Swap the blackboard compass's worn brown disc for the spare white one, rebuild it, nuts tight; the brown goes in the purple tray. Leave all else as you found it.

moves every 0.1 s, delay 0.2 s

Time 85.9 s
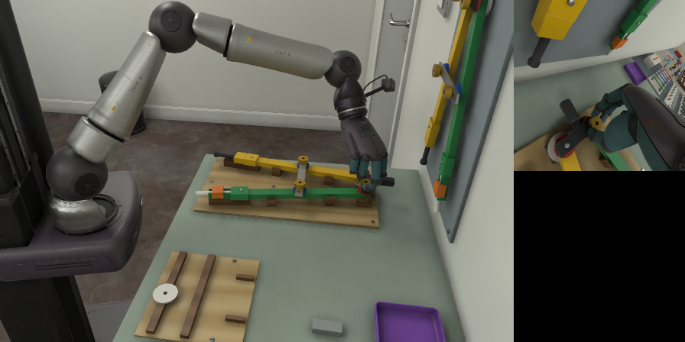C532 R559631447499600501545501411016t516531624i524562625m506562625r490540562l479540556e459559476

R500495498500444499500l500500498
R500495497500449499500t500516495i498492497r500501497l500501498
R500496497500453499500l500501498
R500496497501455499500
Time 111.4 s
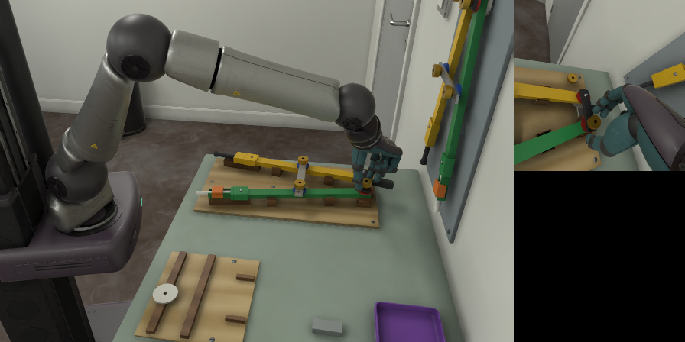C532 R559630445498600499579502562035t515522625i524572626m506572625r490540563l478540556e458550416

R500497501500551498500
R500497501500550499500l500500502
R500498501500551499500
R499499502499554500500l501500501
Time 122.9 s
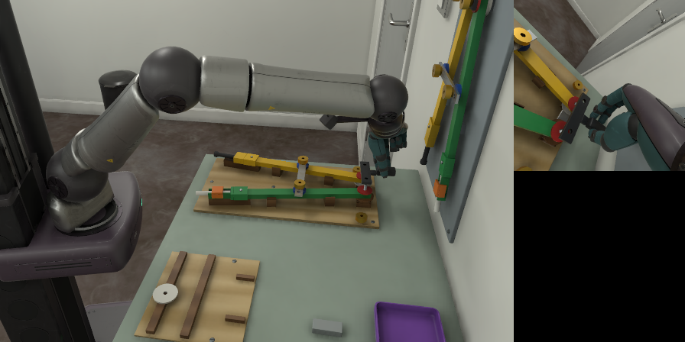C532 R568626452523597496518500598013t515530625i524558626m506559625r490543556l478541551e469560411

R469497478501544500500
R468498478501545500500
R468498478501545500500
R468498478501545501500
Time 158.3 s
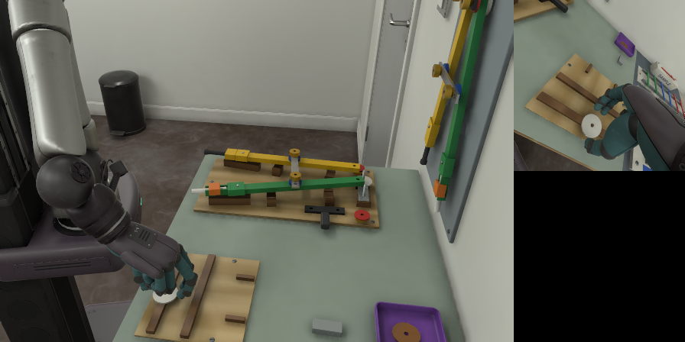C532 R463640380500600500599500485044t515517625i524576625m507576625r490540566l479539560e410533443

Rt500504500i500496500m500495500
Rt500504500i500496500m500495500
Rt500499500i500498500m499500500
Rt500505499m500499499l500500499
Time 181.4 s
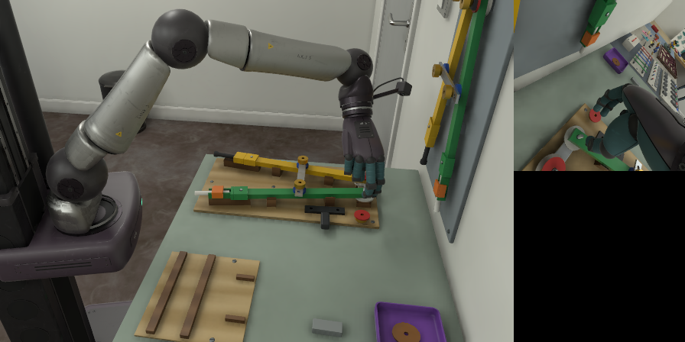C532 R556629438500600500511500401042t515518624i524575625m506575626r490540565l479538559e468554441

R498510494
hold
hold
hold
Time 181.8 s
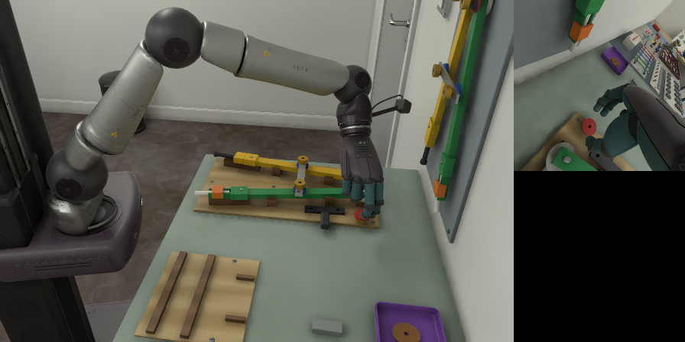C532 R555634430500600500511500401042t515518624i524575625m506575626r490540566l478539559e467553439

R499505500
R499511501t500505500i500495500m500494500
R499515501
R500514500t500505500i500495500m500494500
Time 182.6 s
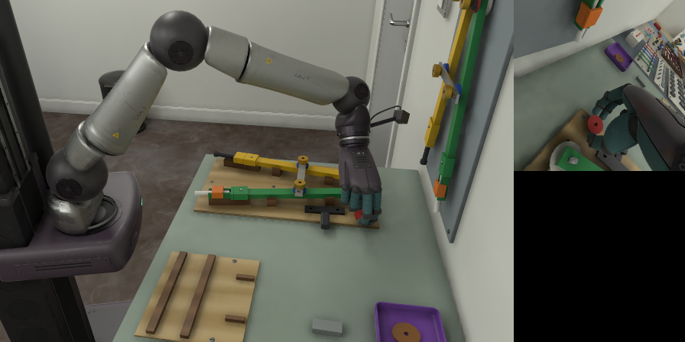C532 R555640430500600500511500401028t515524624i524568625m506567626r490540566l478539559e468555439

Rt500502500i500499500m500498499
Rt500507498i499498499m500497498r500500499l501500499
Rt501512498i499498499m500495498r500500497l501500497
Rt501509498m500496499
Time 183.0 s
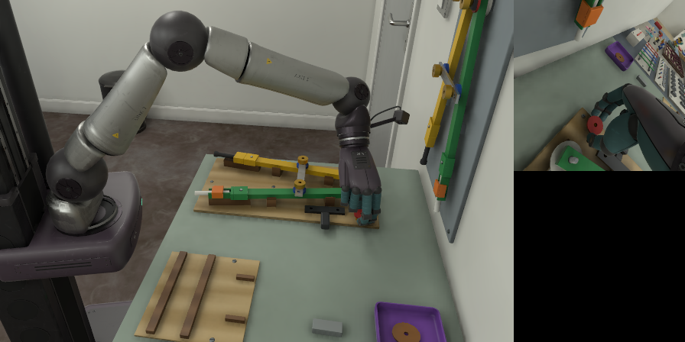C532 R555640430500600501511501401025t515524625i524565626m506564625r490540566l479539559e469555439

Ri499496499r500500497
Rr500500497l500500498
R499499499l500500498
R499493499m500495498r500500497l500501498
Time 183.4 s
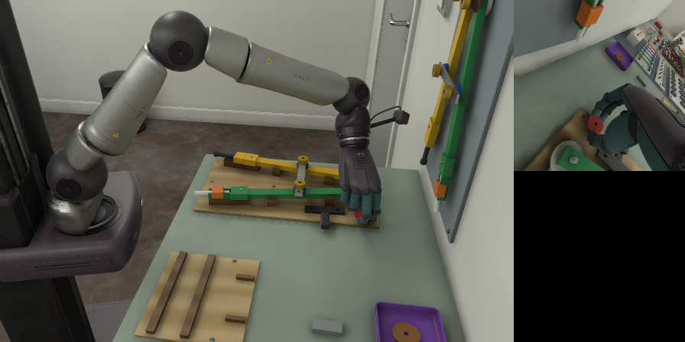C532 R555640430500600501511501401024t515526624i524566626m506564626r490540562l479539556e469555439

R499486499t501508498r500500497l501501498
R500475502l500501498
R501469506t500509498i500495499r500501498l500501498
R504472519
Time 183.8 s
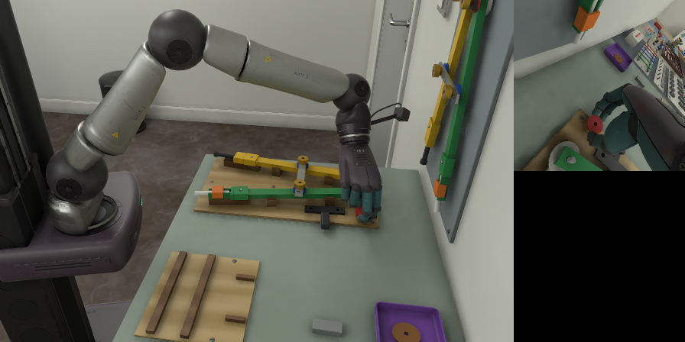C532 R555637430500600501511501401024t515526624i523566625m506564625r490540559l479540554e468554439

R507481532r500501499l500501498e508507511
R509491538r500501499e513511513
R509497537t501510498
R506503525
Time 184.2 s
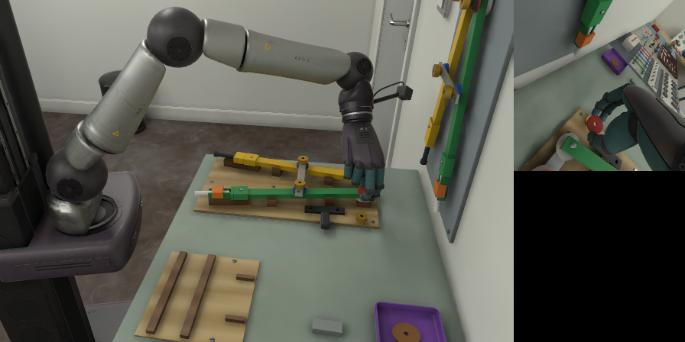C532 R556629438500600501511501401024t515526624i524565626m506564625r490541558l478541552e467554441

R503507514500500500500r499501499
R500507504
Rm500495498
R499501500r500501499
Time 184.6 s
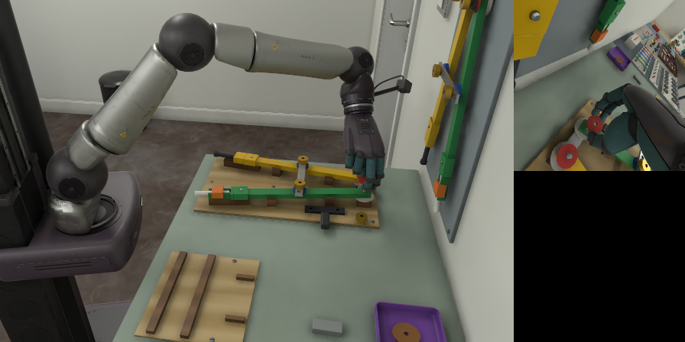C532 R558630446500600500511500401024t515526624i524565626m506564625r490542557l478542551e471557445

hold
hold
R499501499
R499503499
R499507499
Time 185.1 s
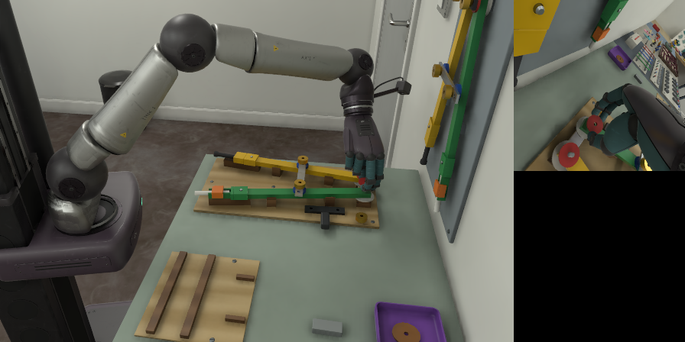C532 R558631446500600500511500401024t515526624i524565626m507564625r490543556l478542551e471557445

R499509499
R499511499
R499510499
R499507499
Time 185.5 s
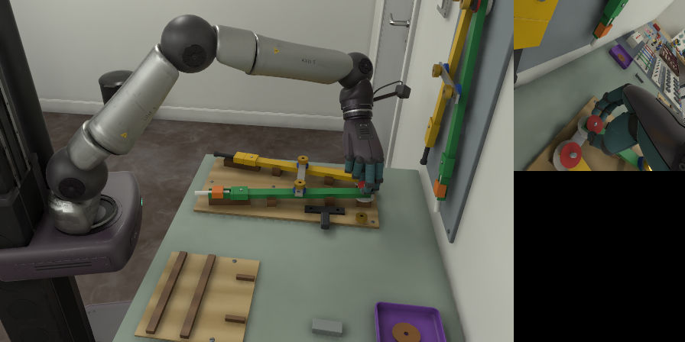C532 R558634446500600500511500401024t515526624i524565626m507564625r490543556l478542551e472558445

hold
hold
hold
Rt501508499i499496499m500496499
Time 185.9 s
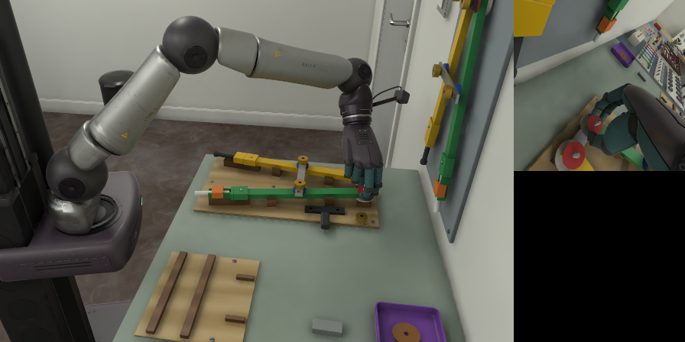C532 R558636446500600500511500401024t515526624i524565626m507564625r490543556l478542551e472558446

Rt500503500i500499500m500499500
Rt500499500i500501500m500501500
Rt500497500i500503500m500503500
Rt500495500i500505500m500505500
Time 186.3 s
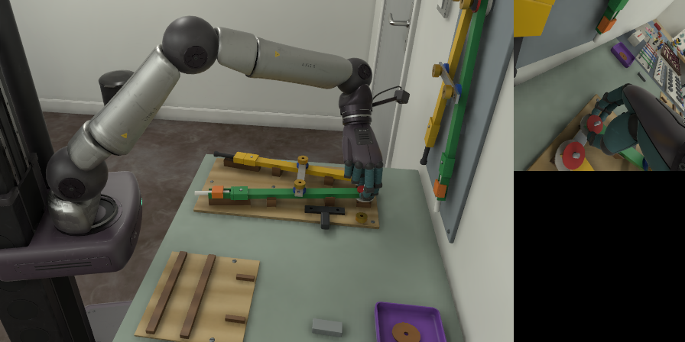C532 R558636446500600500511500401025t515525625i524566626m507564626r490543556l478542551e472558446

Rt500495500i500506500m500508500r500498504l500499504
Rt500499500m500505500r500499504l500499503
Ri499502500r500498507l501498506
R499498500t500498500i499504500m500504500l500500503
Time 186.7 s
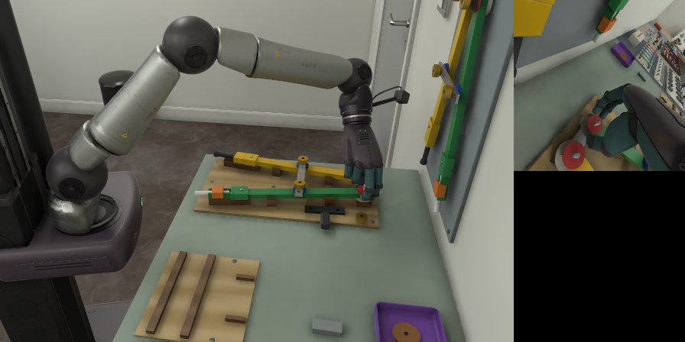C532 R558636446500600500511500401036t515520625i524571626m507571626r490542558l478541553e472558446

R499492500i500503500r500500504l500500503
R499484499500499500500t500502500i500498500m500499500r500500503l500499503
R494477495500491500500t501508499i500495499m500495499r500500502l501499502
R489475491500481500500t500506500i500494500m500495500r500500502l501499502
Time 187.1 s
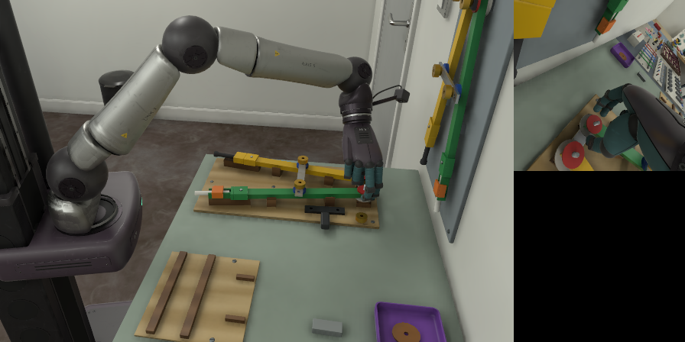C532 R558635446500600500511500401041t515519625i524575626m507575626r490541564l478540557e472558446

R482481486500471500500t500504499i500498499m500498499
R478489484500464500500t500506499i500496499m500497499r500500498l500500499
R476496482500460500500t500501500i500499500m500499500r500499500l501500500e451468474
R475498482500458499500t500504500i500497500m500497500r500500499l500500499e450472474
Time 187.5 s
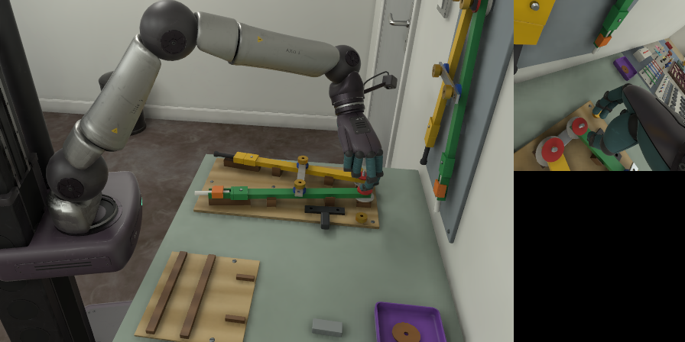C532 R555627443500600500534500406029t515526624i524569625m507570625r490541566l479539559e464551442

R475499481500458499500t500497501i500502501m500501501r500500501l500500501
R474499482500458499500i500501500m500500501
R475499482500459500500m500501500
R475501482501459500500
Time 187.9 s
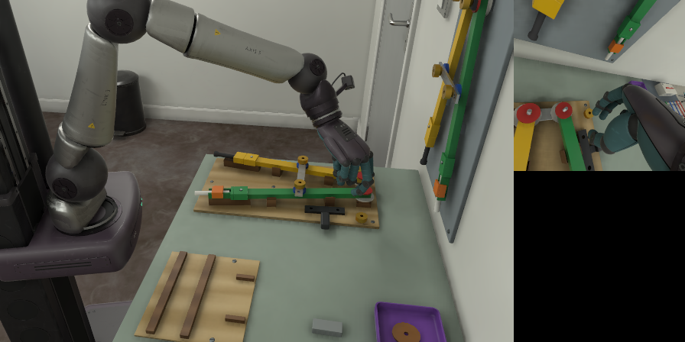C532 R547627437500600500574500433025t515528624i524568625m507568625r490540565l479539559e447541433

R478509483500462500500
R481517485500466499500
R487522490500477499500
R493521494
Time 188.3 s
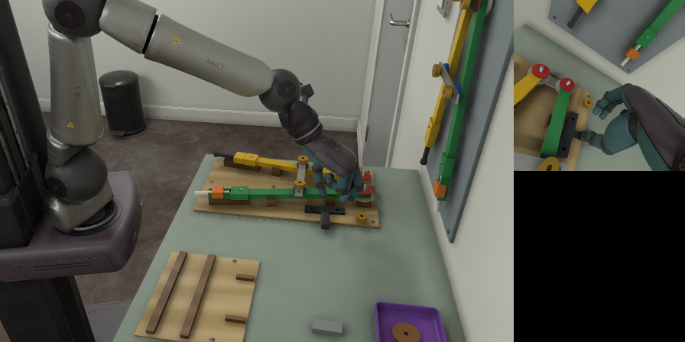C532 R538630430499600500598501479028t515526625i524568625m507569625r490540566l478539560e433537425

R497515498
hold
hold
hold
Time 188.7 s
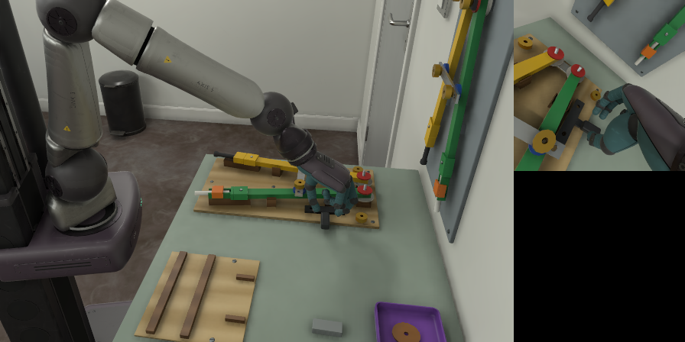C532 R536636429500600500599500489028t515526625i524568625m507569625r490540566l478539560e433537422

hold
R499505500496500500500
R500510501493499501500t500506500i500496500m500496500
R500514502493499501500
R500514501i500496500m500495500
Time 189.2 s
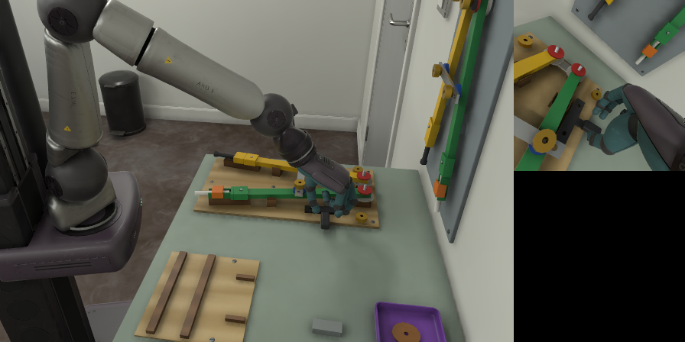C532 R536636429500600499599500489028t515526625i524568625m507569625r490540566l478539560e434537423

R499510499t500505500i500496500m500495500
Rt500504500i500496500m500495500
Rt499500500i500496500m499500500
Rt500504499i500499500m500499500
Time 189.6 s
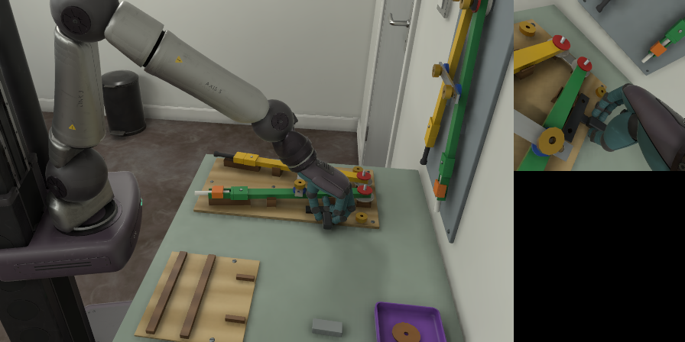C532 R537641429499600493599500490016t515532625i524563625m507563625r490540566l478539560e437538425

Rt501511497i499497499m500496498r500500498l501500498
R499500500t502517494i499495498m500492497r500500497
Rt502518494i499493498l501500497
Ri499492497m499491496r500500497l501500497
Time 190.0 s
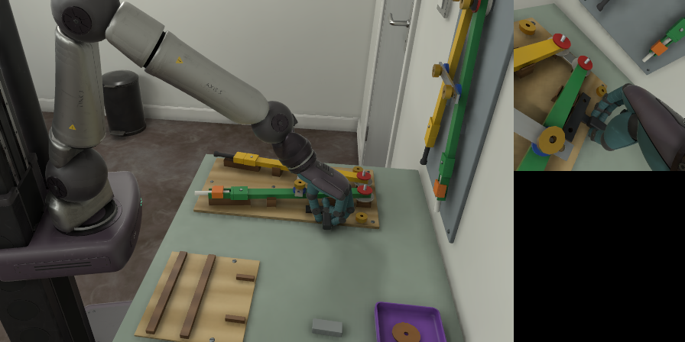C532 R536641429499600493599500490014t515533625i524562625m507562625r490540565l479539559e437538425

R499495500r500500497
R499488500r500500497l500500498
R499477499r500500497l500500498
R499466500
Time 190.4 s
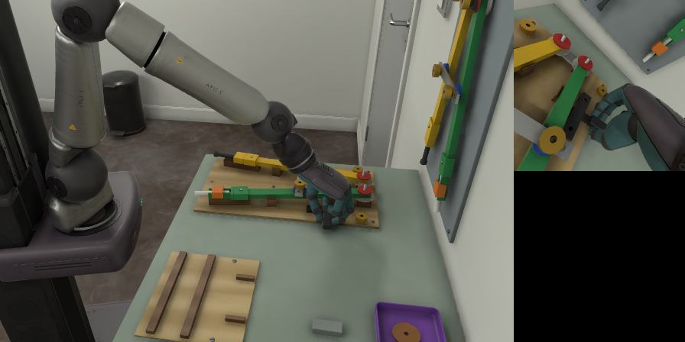C532 R536641429499600493599500490013t515534624i524562625m506562625r490540562l479539556e437538425

R504462502500494500500m500491497r500501497l500501498
R511463508500485500500e492501484
R519473513500474500500
R525484517500465500500r499501499l500501499
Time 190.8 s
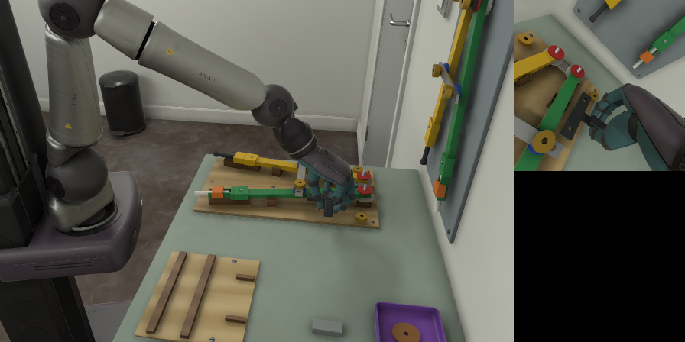C532 R537631429499600493600500491013t515534624i524562625m506562625r490540559l479539553e432536425

R530493520500459500500
R532497521500456499500
R532499521501456499500r500501499l500501499
R532499521501456499500
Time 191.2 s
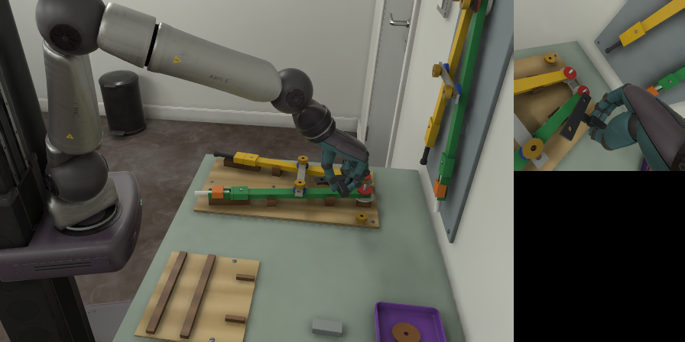C532 R545625435501600493596501527013t515534624i524562625m507562625r490541557l478541552e437541413

R532499522500456499500
R532499522500455499500
R531501521500456499500
R531502521500457500500
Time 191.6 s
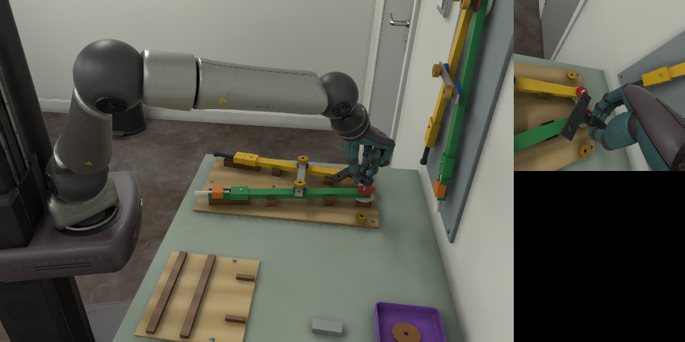C532 R556624443505600495569501572013t515534624i524562625m507562625r490542556l478542551e454557396

R525505518500465500500
R516510512500477500500
R507511505500488500500
hold
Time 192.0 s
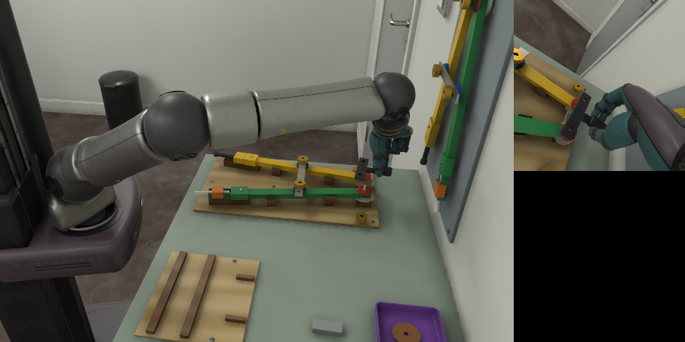C532 R567625450507600498526500596013t515534624i524562625m507562625r490542556l478542551e475575398

hold
R499500500
hold
hold
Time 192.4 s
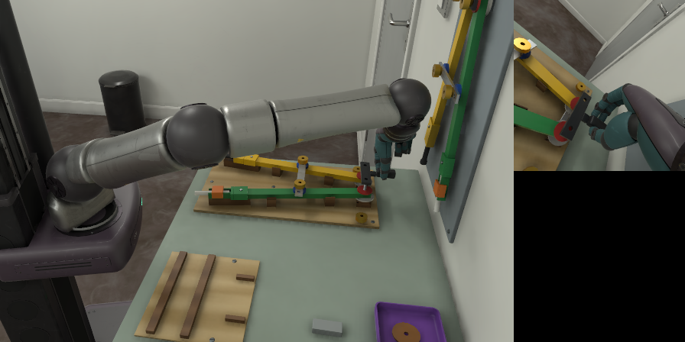C532 R569628452507600498516500599013t515534624i524562625m507562625r490542556l478542551e479580401

R499500500500500497500
R498502499500499495500
R498503499
R499503500
R499504500
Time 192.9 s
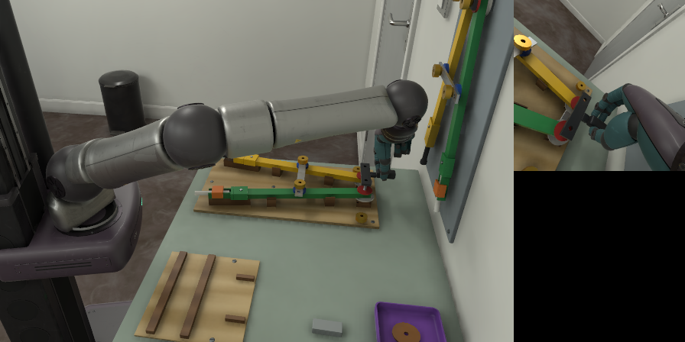C532 R569629452511599499515500599013t515534624i524562625m507562625r490542556l478542551e478579399

R499504500
R499505500e501506496
R499505500
R499505500
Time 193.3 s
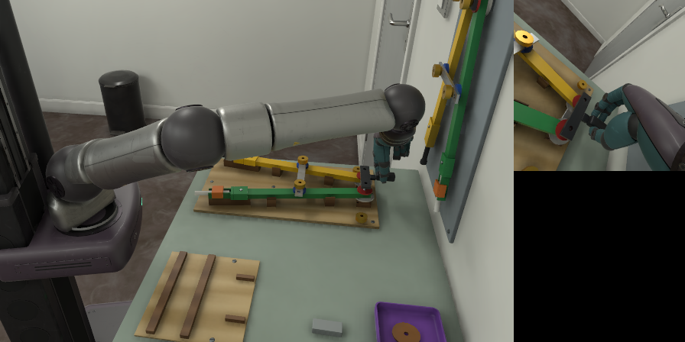C532 R569630452511599499515500599013t515534624i524562625m507562625r490542556l478542551e478579399

R499505500
hold
hold
hold
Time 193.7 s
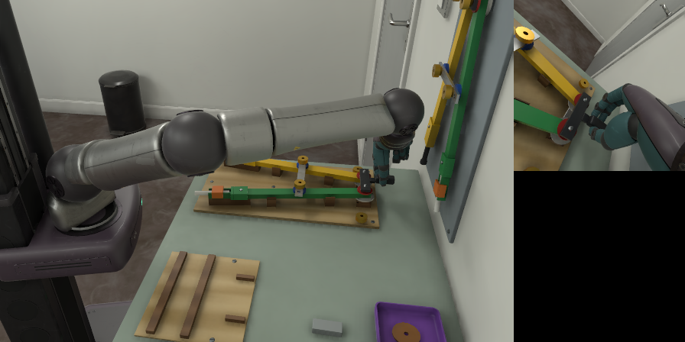C532 R569632452511599499515500599013t515534624i524562625m507562625r490542556l478542551e478581398

hold
Rt500508498i499496499m499495498
Rt499500500i500499500m500499500
Rt500498500i500502500m500502500
Rt500496500i500504500m500505500
Rt500496500i500505500m500505500
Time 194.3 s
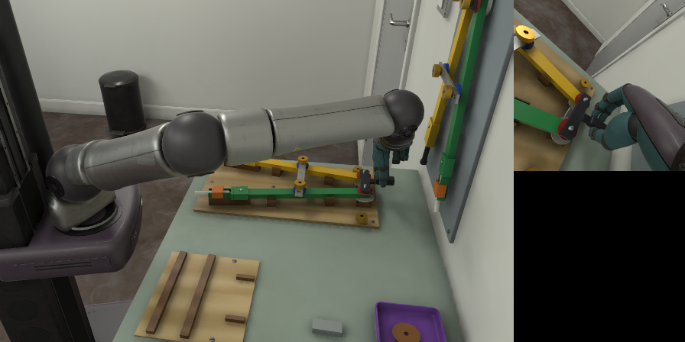C532 R569633452511599499515500599014t515533625i524562625m506562625r490542556l478542551e478581398

Rt500496500
Rt500497500i500501500m500501500r500498503l500499501
Rr500498506l501498505
R499495500t500498500i500501500m500501500r500499505l500499504
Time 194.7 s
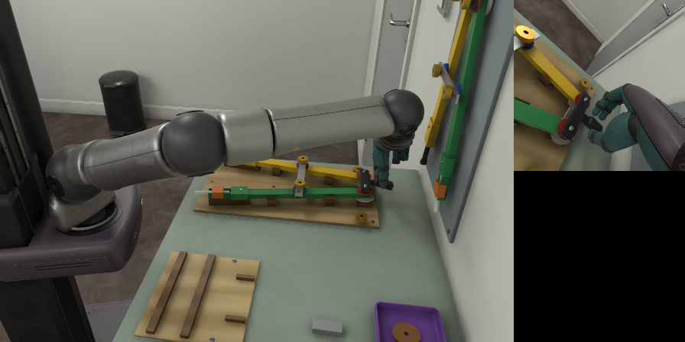C532 R569633452511599499515500599024t515528625i524567625m507567626r490542556l478542551e478581398

R498487499r500500503l500500504
R494481492500500501500t500494500i500505500m500505500r500500502l501499504
R486480481501501503500t500495500r500500502
R477484466501502505500r500500502l501499503
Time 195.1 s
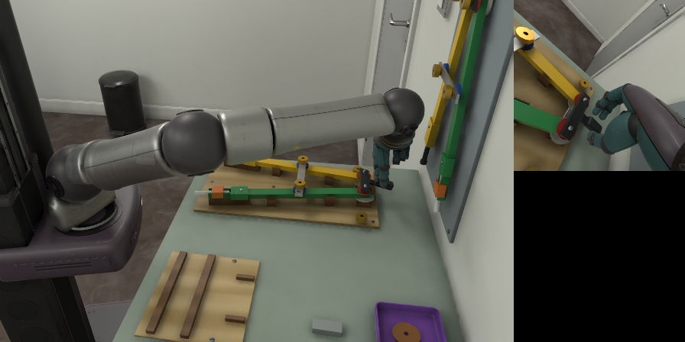C532 R569631451511599499515500599027t515526625i524568625m507568626r490541561l478540555e478581398

R468491453501502507500r500500502
R467502450501502507500r500500502
R471515458501502507500r500500502
R481524472
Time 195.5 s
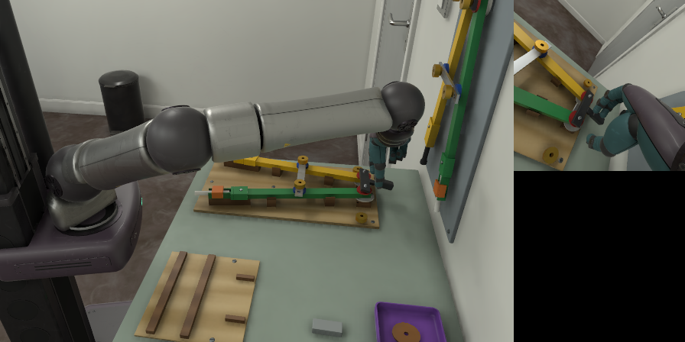C532 R562626442507600499517500599036t515522625i524572625m507572626r490540564l479539559e472577393

R490527486
R496522495
hold
hold
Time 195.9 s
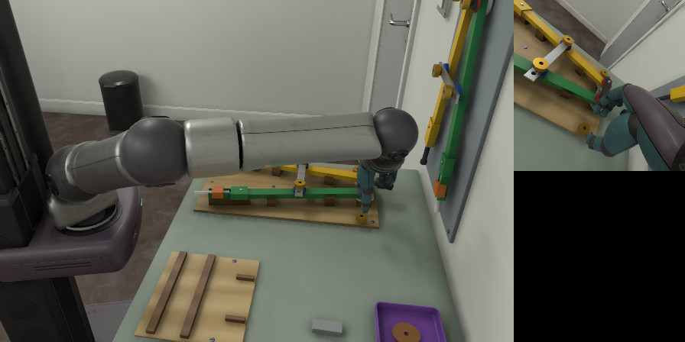C532 R555632430501600500518500598036t515521625i524572625m507572626r490540566l479539560e467578385

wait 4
R499499501
hold
hold
R499505501
R499511501t500506500i500496500m500494500
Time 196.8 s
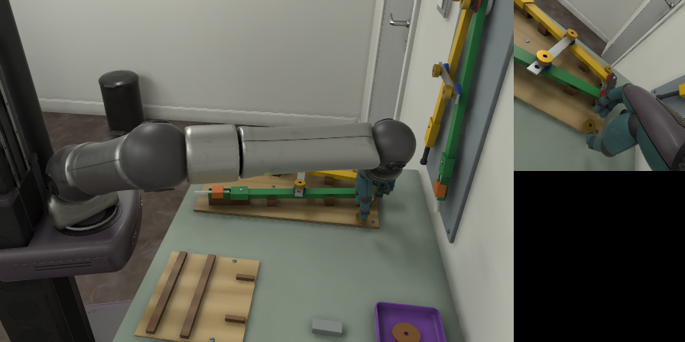C532 R555636430500600500518500598036t515521625i524572625m507572626r490540566l479539560e467579384

R499515501
R499514500i500496501m500494500
R499509500t500505500i500496501m500494500
R499504500t500505500i500495500m500494500
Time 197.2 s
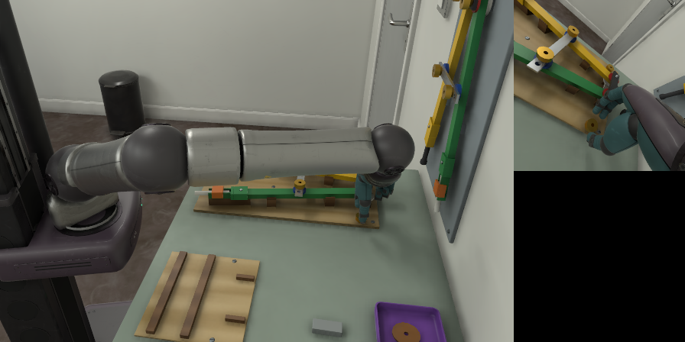C532 R555638430500600500518500598028t515525625i524569625m507568626r490540566l479539560e467580384

Rt500505500i500493500m500494500
Rt500502500i500493500m500497500
Ri500498499
Rt501509497i499497498m499496498r500500499l500500499
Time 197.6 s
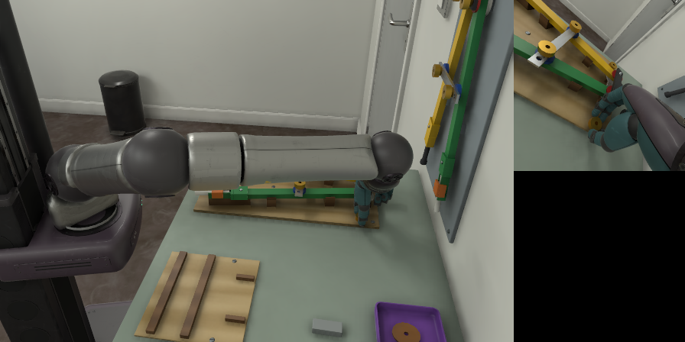C532 R555641430500600500518500598018t515530625i524563626m507562626r490540566l479539560e467581384

Rt502516495i499495498m499494497r500500497l500500497
Rl501500497
R499495500t501513496m500494497r500500497
R499487500t501512497i499493498r500500497l501501497
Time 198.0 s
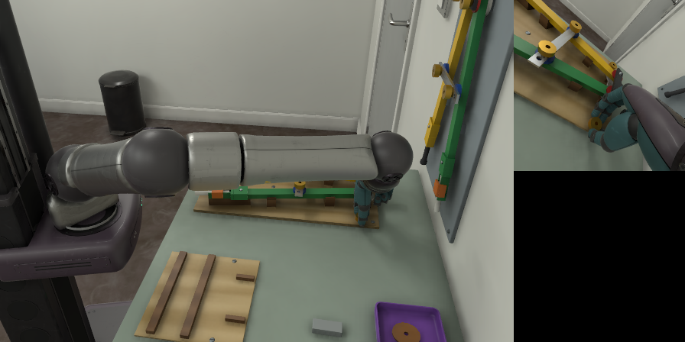C532 R555641430500600500518500598016t515531624i524563625m506561626r490540565l479539558e467581384

R499476501e500496503
R500465502r500500497
R502464510500496500500r500500497l500500498
R505470524500490500500
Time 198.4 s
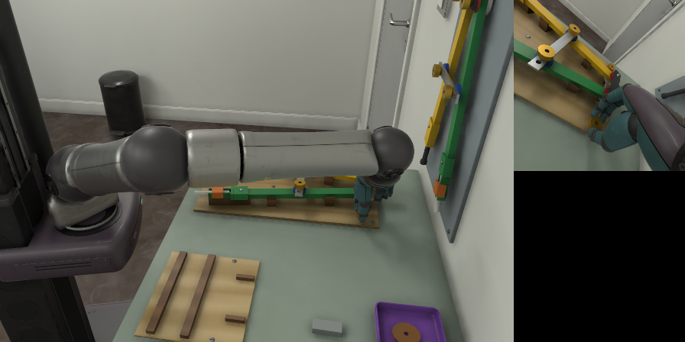C532 R555638430500600500518500598015t515531624i524563626m506561625r490540561l479540555e467580384

R508481537500485500500m500494498r500501497l500500498
R510491543500482500500
R509498537500484500500
R505505524r499501499l500501499
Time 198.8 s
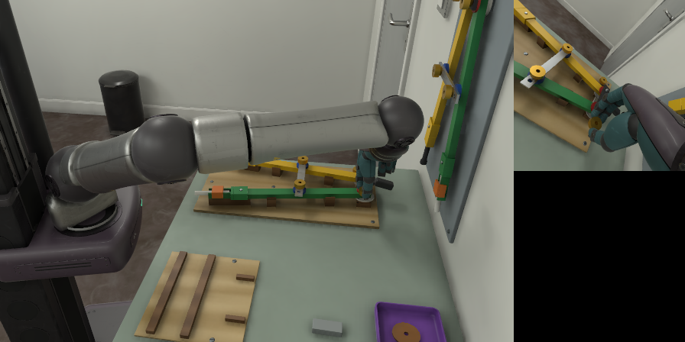C532 R556627437500600500509500600016t515531624i524563626m506561625r490540558l479540553e471578390

R502507511500495500500
hold
Rt500512497r500502499l500501499
R499500501
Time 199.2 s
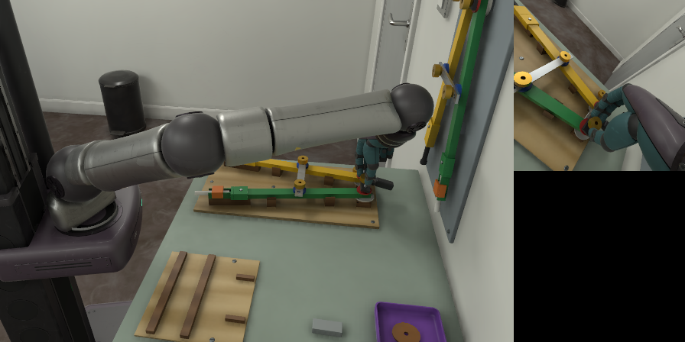C532 R559628446500600500495500600016t515531624i524563626m507561626r490541556l478541551e478582397

hold
hold
R499501499
R500503499
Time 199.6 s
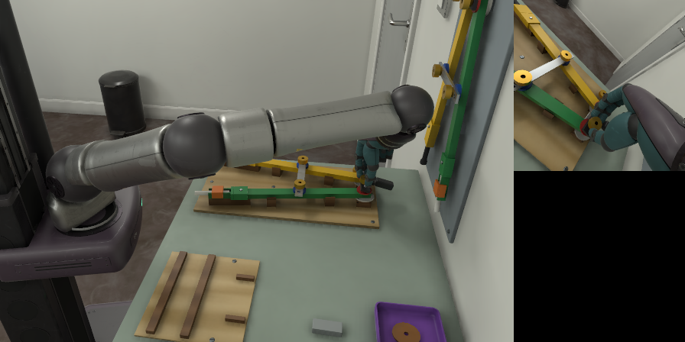C532 R559629447500600500494500600016t515531625i524563626m507561626r490543556l478542550e479582397

R500505499
R499505500
R499503500
Rt502512496
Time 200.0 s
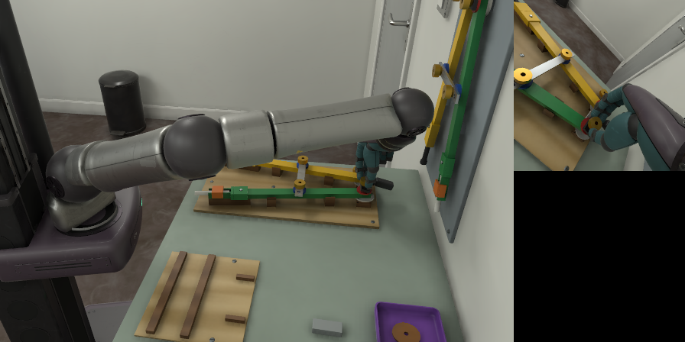C532 R559630446500600500494500600016t515531625i524562626m507561626r490543556l478542550e479583397

Rt502513496i498493498
hold
Rt502515495i498492497m499493497
Rt502517495i498491497m499492497
R498501500500510500500
R497501499500528500500t502512497i499493498m500495498
R497500498500546500500t502514496m500494498
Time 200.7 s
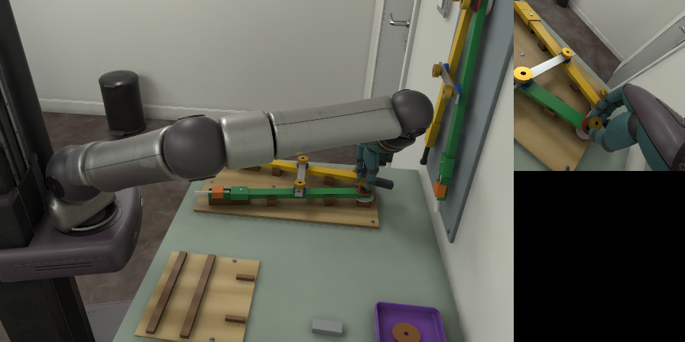C532 R559631446500600500495500600015t515531624i523562625m506560625r490543556l478542550e478582397

R498499497500558500500t502516495i499492497e452451488
R498498497500563500500t503517494i499491497m500492497
R499496497500563500500
R499495499500560499500
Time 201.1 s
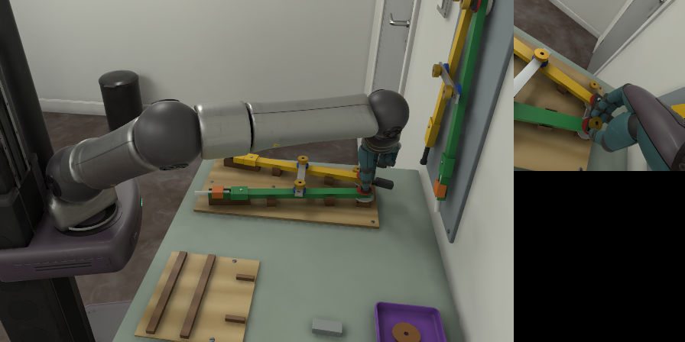C532 R559630446500600499537501593015t514532624i524563625m506561626r490543556l478542550e468572392

R500495500500554499500t503516495m500491496
R500495501500549499500
R500496501500546499500
R500496501500546498500
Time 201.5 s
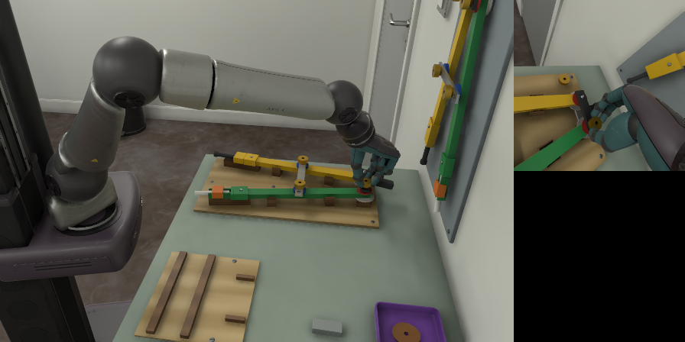C532 R559630446498600500591502541015t514532624i524562625m506561626r490543556l478542550e454549410

R500495500500547498500e495486560
R499496501500550498500e500493555
R498497501499555499500
R498498502499560499500
